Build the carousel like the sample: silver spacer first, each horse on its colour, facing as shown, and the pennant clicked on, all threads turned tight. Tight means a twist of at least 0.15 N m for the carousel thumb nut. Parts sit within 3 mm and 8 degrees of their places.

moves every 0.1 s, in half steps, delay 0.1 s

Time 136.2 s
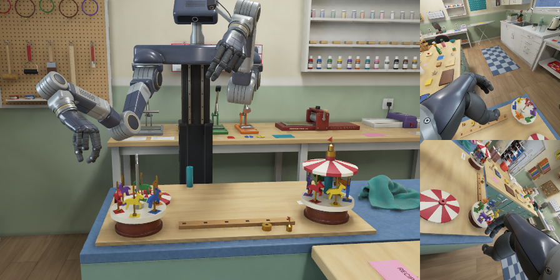C512 R408566512499599486591495459022t515528624i524565625m506565626r490541566l479539559e425554579 L498505501450587495490500600047t515484625i524422625m507422625r490459566l479461560e529522578

B500447501
B500452500
B500459500
B500468500
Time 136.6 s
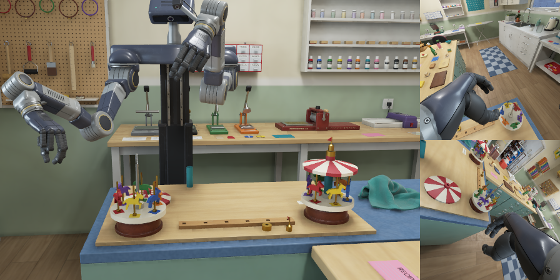C512 R385566510499599486591495459022t515528624i524565625m506565626r490541566l479539559e402554577 L475505499451587495490500600047t515484625i524422625m507422625r490459566l479461560e505522576

R508496503 B500479500
B500490500
hold
hold
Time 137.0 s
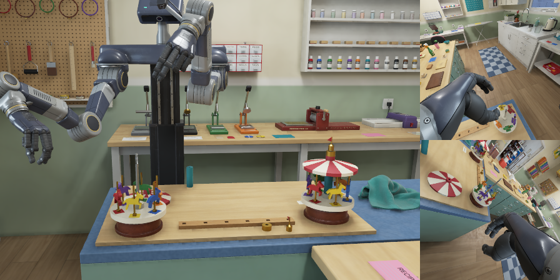C512 R377566509499599486591495460022t515528624i524565625m506565626r490541566l479539559e392554576 L468505498451587495490500600047t515484625i524422625m507422625r490459566l479461560e495522575

hold
hold
hold
hold
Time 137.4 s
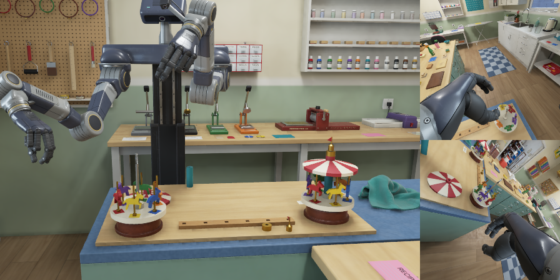C512 R378566509498599486591495460022t515528624i524565625m506565626r490541566l479539559e392554576 L469505498450587495490500600047t515484625i524422625m507422625r490459566l479461560e495522575

hold
hold
hold
Lt500502500i500498500m499502499
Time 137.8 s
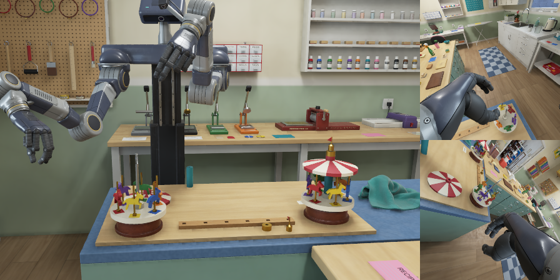C512 R378566509499599486591495460022t515528624i524565625m506565626r490541566l479539559e392554576 L469505498450587495490500600047t515484625i524422625m507422625r490459566l479461560e495522575

Lt500509501i498490501m498515492
Lt500519501i495480501m498526477
Lt500523499i494477499m500530463
Lt500518497i494484497m502518461
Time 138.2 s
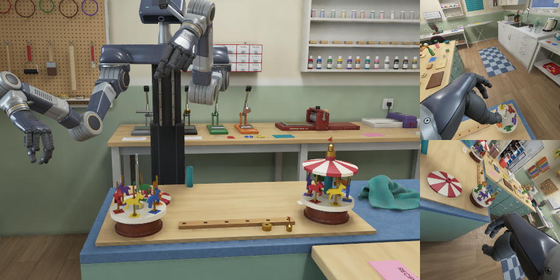C512 R378566509499599486591495460022t515528624i524565625m506565626r490541566l479539559e392554576 L468505498450587495490500600059t515498626i520405627m504445608r490459566l479461560e495522575

hold
hold
Lm500500496
Lm500500498
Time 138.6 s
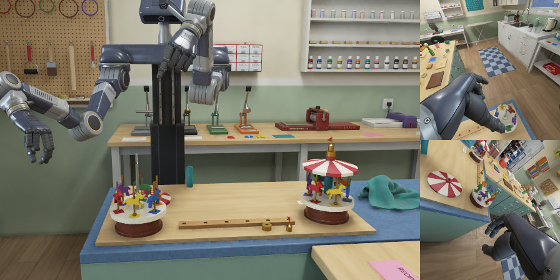C512 R378566509499599486591495460022t515528624i524565625m506565626r490541566l479539559e392554576 L469505498450587495490500600071t515512623i516394624m506457575r490459566l479461560e495522575

hold
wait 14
R521500514t500498500i500502500m500502499 L510518501500504496500t500494502i499506502
R545504528500502500500t500491500i500510500m500510499 L522540498499510490500t500484502i499517502
R566506540502504500500t500491500 L534560495499514486500t500485501i500516501
